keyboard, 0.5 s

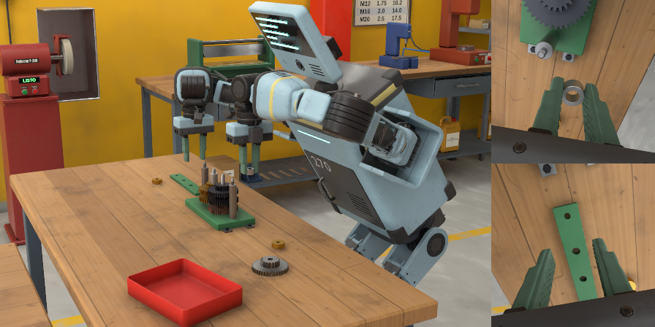R -154 528 1972, 0 100 0, -90 0 -44, 40. L 8 487 1695, 0 100 0, 90 0 44, 21. Base. Camera 643, 0 27 96, 100 0 0

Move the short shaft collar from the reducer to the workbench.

R> d36 r45 s91 L> d57 f72 s45 x21
